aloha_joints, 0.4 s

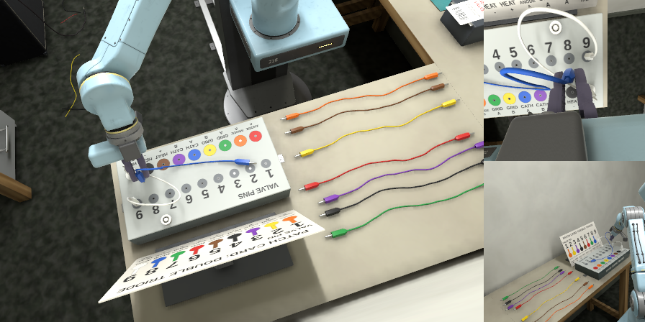R joints 49 42 -2 76 19 53 -90, 542 -475 158, 50 -4 -87, 7 -99 9, 13. Torso joints 454. Camera 871 -313 780, -42 7 -91, 30 95 -7
[0.857, 0.737, -0.039, 1.318, 0.328, 0.917, -1.562, 0.19, 0.454]

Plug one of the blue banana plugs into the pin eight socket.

[0.883, 0.841, 0.005, 1.286, 0.418, 0.877, -1.537, 0.00, 0.454]
